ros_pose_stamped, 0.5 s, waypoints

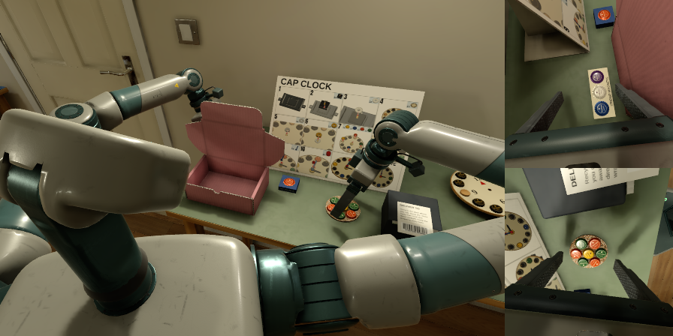R 403 -429 47, 18 19 -97, -73 69 0, 113. L 682 -122 48, -20 -42 -88, -91 42 0, 116. Base. Camera -126 -145 644, 76 -4 -65, -9 -100 -4
right_pose: {position: {x: 0.4030, y: -0.4294, z: 0.0473}, orientation: {x: -0.392, y: 0.911, z: 0.052, w: 0.120}}
right_gripper: {position: 0.1132}
left_pose: {position: {x: 0.6815, y: -0.1220, z: 0.0479}, orientation: {x: 0.524, y: -0.817, z: 0.129, w: 0.203}}
left_gripper: {position: 0.1160}
base: {forward: 0.0000, left: 0.0000, turn_left: 0.000}

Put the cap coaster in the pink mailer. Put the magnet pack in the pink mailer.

right_pose: {position: {x: 0.4052, y: -0.4302, z: 0.0166}, orientation: {x: -0.396, y: 0.909, z: 0.053, w: 0.119}}
left_pose: {position: {x: 0.6806, y: -0.1228, z: 0.0176}, orientation: {x: 0.519, y: -0.819, z: 0.132, w: 0.204}}
